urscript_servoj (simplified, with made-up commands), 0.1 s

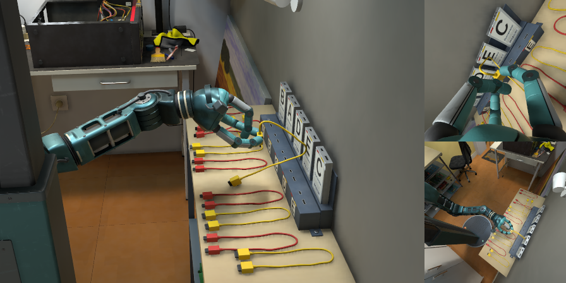R joints 64 -2 107 -88 -31 -99, 180 -491 163, -8 -87 -48, 5 48 -88, 21, tips 0 22 124, 16 9 151, -15 8 151. Torso joints 670. Base. Camera -807 -291 688, 87 -9 -48, -10 -99 0
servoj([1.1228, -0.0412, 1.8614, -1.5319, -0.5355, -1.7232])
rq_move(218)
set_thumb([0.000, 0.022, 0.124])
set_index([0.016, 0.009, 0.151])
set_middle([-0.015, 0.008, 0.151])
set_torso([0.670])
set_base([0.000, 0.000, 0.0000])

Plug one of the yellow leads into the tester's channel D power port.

servoj([1.2154, 0.0338, 1.6626, -1.7665, -0.4192, -1.4332])
rq_move(244)
set_index([-0.006, -0.004, 0.138])
set_middle([0.007, -0.004, 0.138])
set_base([0.000, 0.000, -0.0002])
